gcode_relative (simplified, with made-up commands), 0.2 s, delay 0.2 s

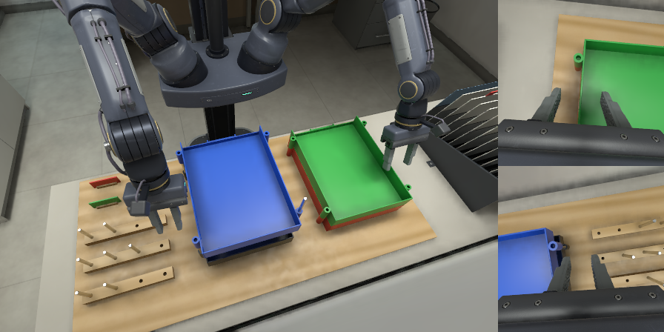R 636 -250 192, 36 -2 -93, -7 -100 -1, 30. L 600 392 127, 42 0 -91, 0 -100 0, 60. Base. Camera 861 -148 749, -50 17 -85, 28 96 3

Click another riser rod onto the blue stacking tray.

T1 G91 G1 X-4.7 Y-40.0 Z-24.7 A-0.3 B0.3 C-2.2 S30.5
